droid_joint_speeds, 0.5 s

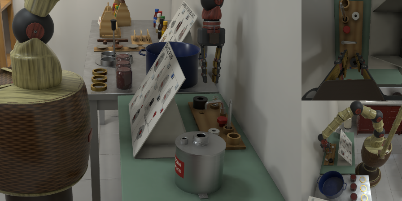R joints -22 22 31 79 -13 50 110, 620 185 955, 2 -17 -98, -98 -18 1, 24. Torso joints 242. Camera 462 -1364 1510, -4 92 -39, 100 4 1

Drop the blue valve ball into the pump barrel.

[-0.14, 0.25, 0.04, -0.17, 0.34, -0.18, 0.35, 0.81, 0.000]
